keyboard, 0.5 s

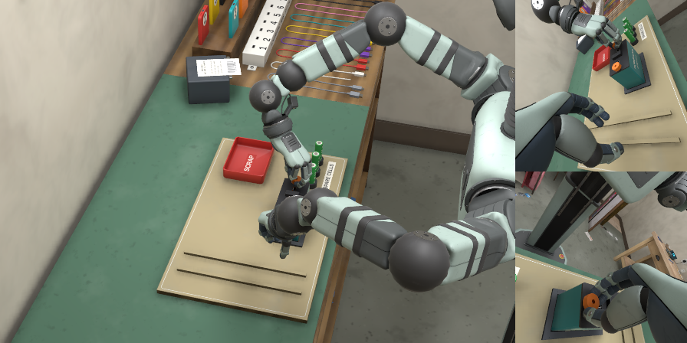R 111 1273 1414, -1 100 -1, 66 0 -75, 14, tips 12 26 104, 20 54 106, 4 51 105, -8 36 47. L 66 1236 1174, 0 100 0, 37 0 -93, 34, tips 13 -16 104, 20 -62 105, 5 -62 105, -8 -34 55. Base. Camera 2236, 1 66 75, 100 -2 0

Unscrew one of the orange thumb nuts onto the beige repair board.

R> d1 s1 q55 x14 L> x1
